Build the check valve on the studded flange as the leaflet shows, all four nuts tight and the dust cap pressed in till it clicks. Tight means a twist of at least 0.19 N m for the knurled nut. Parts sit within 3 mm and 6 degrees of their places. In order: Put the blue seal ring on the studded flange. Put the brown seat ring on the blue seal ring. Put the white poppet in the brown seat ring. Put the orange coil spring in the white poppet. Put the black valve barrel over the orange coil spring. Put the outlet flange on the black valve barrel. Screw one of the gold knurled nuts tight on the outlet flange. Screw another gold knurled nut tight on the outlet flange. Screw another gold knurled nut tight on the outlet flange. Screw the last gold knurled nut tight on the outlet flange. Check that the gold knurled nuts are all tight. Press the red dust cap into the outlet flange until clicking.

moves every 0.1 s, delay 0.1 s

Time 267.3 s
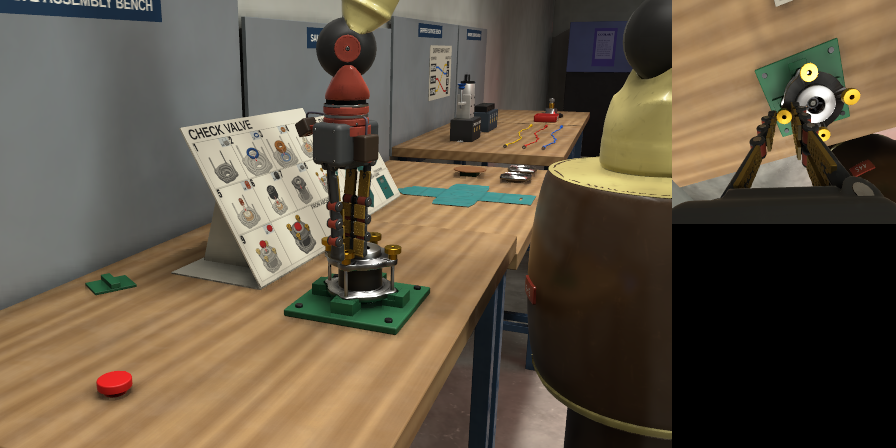C515 R503572477500600500580500560023e561414480

R501498503500559500500
R501498503500559500500
R501498503500558500500
R501498502500558500500
R501498502500559500500
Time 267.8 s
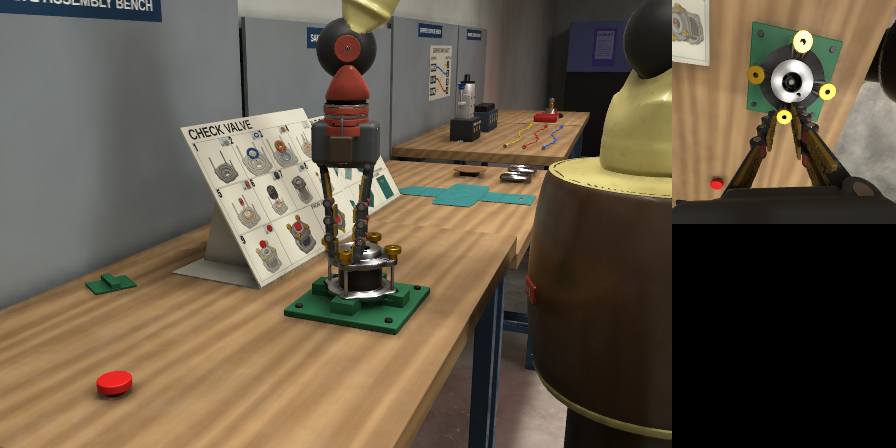C515 R503572477500600500588500452023e561414480

R501498502500559500500
R501497502500558500500
R501497502500558500500
R501497502500558500500
R501497502500558500500
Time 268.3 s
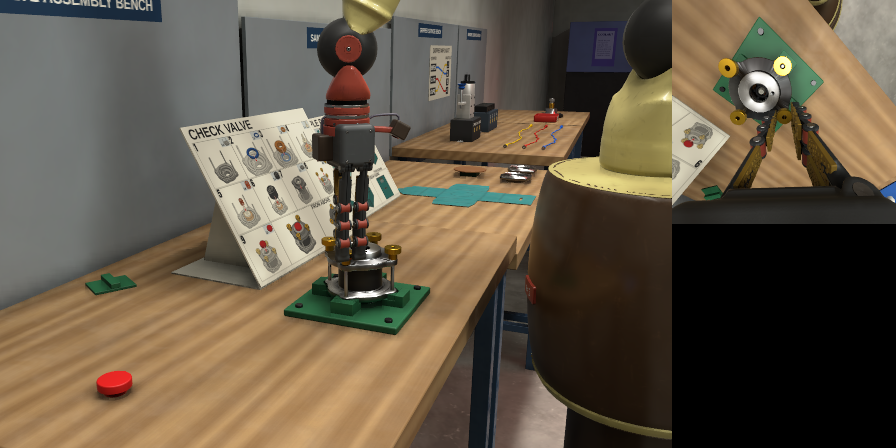C515 R503572477500600500504500400023e561414480

R500497502500559500500
R500497502500559500500
R500497502500559500500
R500497502500558501500
R500497503500558501500
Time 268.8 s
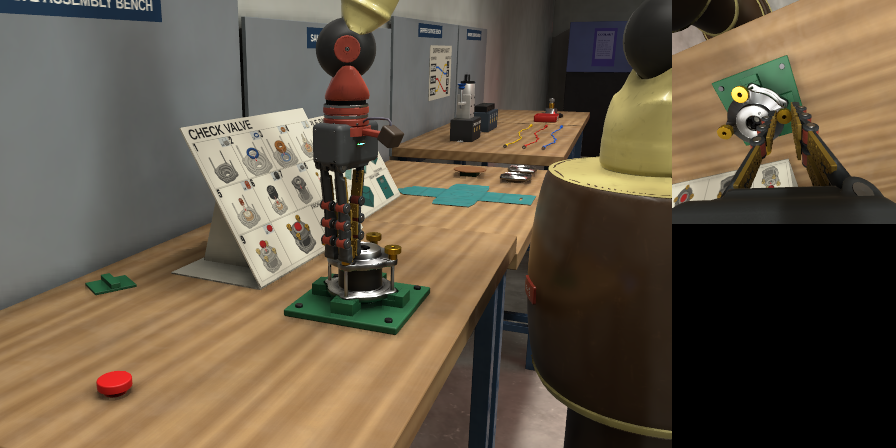C515 R503572477501600500421500438023e560414480

R500497503500558501500
R500497503500559500500
R500497503500559500500
R500497503500559500500
R500497503501558500500
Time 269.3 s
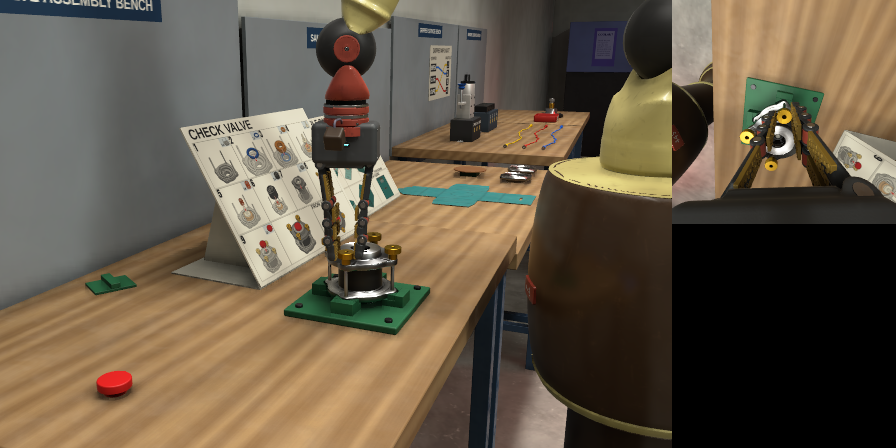C515 R503572477500600499411501546023e560414480

R500497503501558500500
R500497503501558500500
R502498503500556501500
R501498503500536501500
R501498503501514500500
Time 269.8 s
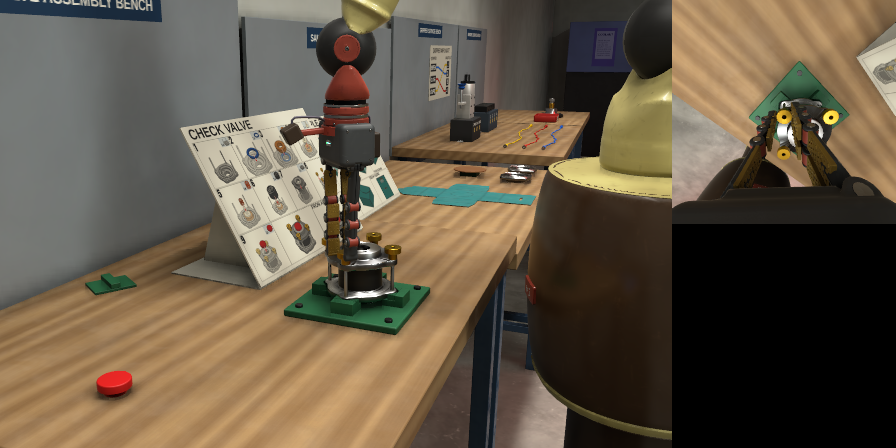C515 R503572477500600499472501596023e561414480

hold
hold
R501498503500501500511
hold
hold
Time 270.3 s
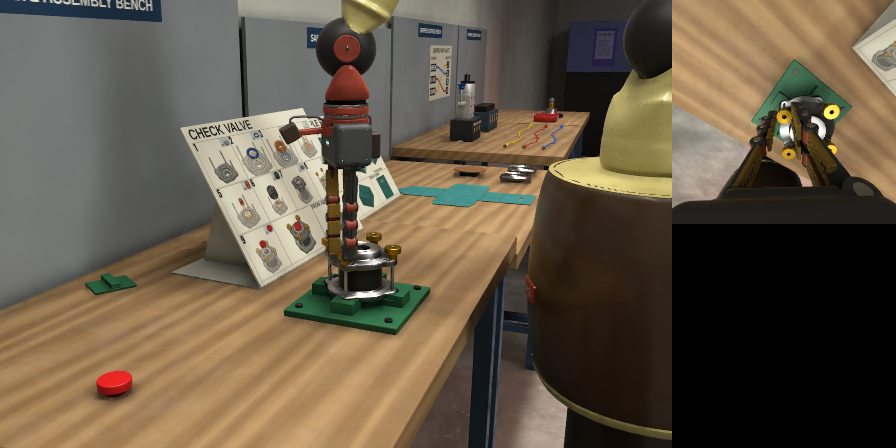C515 R503572477500600499475501597023e560414480

hold
hold
hold
R502498500501496500500
R502498500500478500500
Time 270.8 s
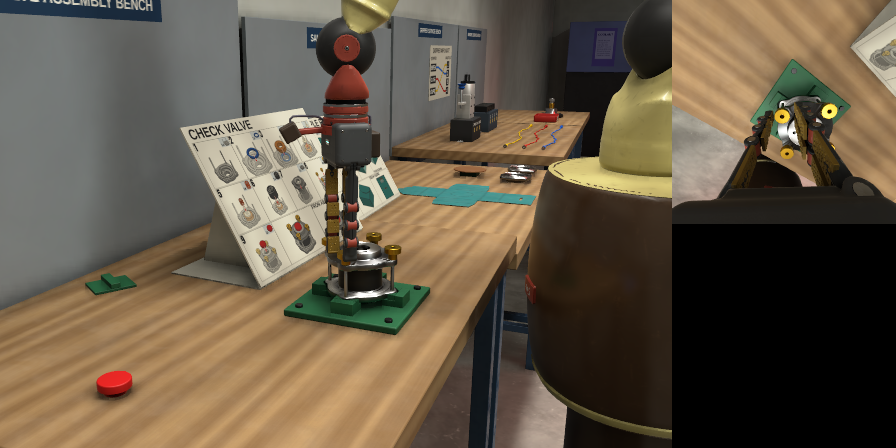C515 R503572478500600500473500596034e561414480

R501498501500458500500
R501499501500447500500
R501499501500445500500
R501499501500444500500
R501498501500444500500
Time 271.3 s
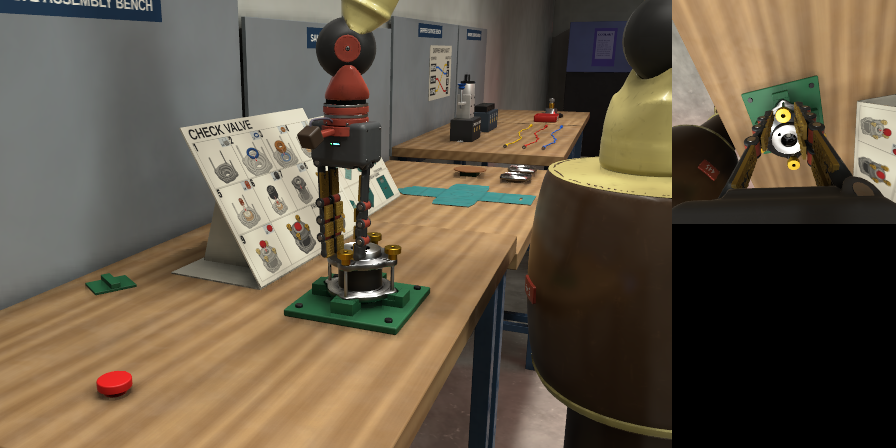C515 R503572478500600500408500539034e560414480

R501498501500445500500
R501498501500445500500
R501499501500445500500
R502499501500445500500
R502499501500444500500
